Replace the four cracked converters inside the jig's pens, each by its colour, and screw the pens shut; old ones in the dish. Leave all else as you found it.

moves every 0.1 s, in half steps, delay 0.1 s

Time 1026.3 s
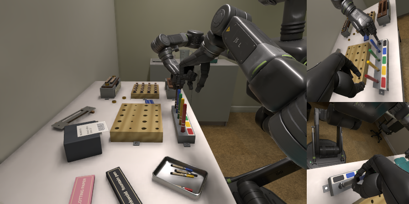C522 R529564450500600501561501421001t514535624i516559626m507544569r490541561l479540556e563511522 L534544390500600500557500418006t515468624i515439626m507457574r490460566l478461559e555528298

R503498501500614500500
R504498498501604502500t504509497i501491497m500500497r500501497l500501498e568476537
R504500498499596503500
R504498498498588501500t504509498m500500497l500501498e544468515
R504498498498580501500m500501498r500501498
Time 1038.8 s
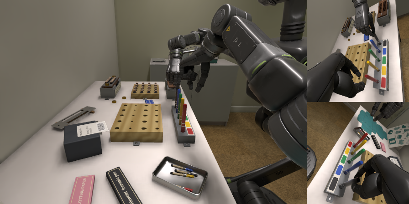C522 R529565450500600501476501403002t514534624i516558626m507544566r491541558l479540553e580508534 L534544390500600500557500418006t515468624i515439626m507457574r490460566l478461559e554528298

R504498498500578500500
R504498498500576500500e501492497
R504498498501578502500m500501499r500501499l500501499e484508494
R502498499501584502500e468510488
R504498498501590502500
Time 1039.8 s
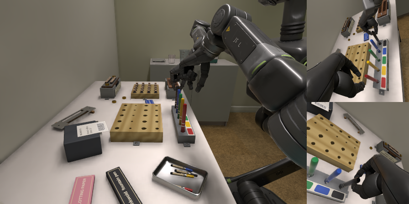C522 R529565450500600499403501525003t514534624i516558626m507545563r490542556l478542551e566497520 L534544390500600500557500418006t515468624i515439626m507457574r490460566l478461559e554528298

R504500498502616499500e442466395
R502498499502618499500e464450393
R502498499503602501500e479454413
R502498499503560501500
R502498499
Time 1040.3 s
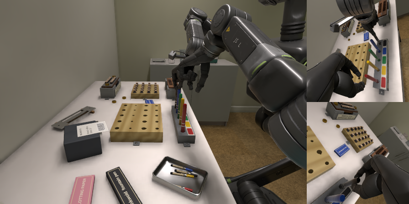C522 R529565450500600500468500595003t514534624i516558626m507545563r490542556l478542551e554487496 L534544390500600500557500418006t515468624i515439626m507457574r490460566l478461559e554528298

hold
hold
R502498499500498500500t502507498i501492498r500501500
R502498499500496500500t501503499i500497499
R500498500498494501500t500499500i500500499r500499500
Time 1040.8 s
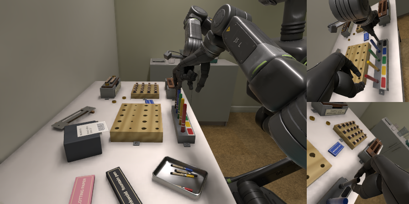C522 R529565450500600500477500597003t514534624i516558626m507545563r490542556l478542551e553486493 L534544390500600500557500418006t515468624i515439626m507457574r490460566l478461559e555528298

R500498500498488501500i500501500r500499500
R501498502500452500500t500498500i500501500
R503498501500412500500t500497500i500502500e530496550
R503498501500388500500t500497500i500502500
R503498501500384500500
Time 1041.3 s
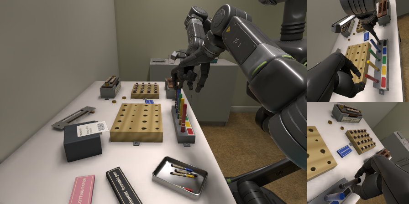C522 R529565450501600500446500584006t514532624i516561626m507545563r490542556l478542551e556486499 L534544389500600500557500418006t515468624i515439626m507457574r490460566l478461559e555528298

R504498503500384500500i499502500m500499503r500499502l500499502e566534608
R503498501498386501500t501500500r500499503l500499503
R503498501498388501500m500499507r500499507l501498506e583552602
R503500501498392501500m500499504r500499506l500499504
R502498499498402501500
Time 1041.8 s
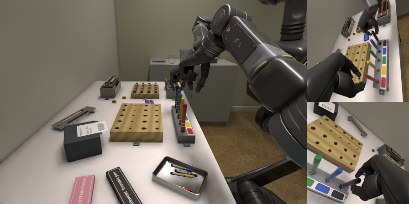C522 R529565450501600500400501498009t515530624i515564626m507544566r490541560l478540554e573495524 L534544390500600500557500418006t515468624i515439626m507457574r490460566l478461559e555528298

R500498500500412500500m499500502r500500502l500500502
R500498500500418500500r500500502e532524527
R500498500498420501500m500500502
R500496500498422501500m500500502r500500502l500500502e502540514
R502498499500422500500m500500502
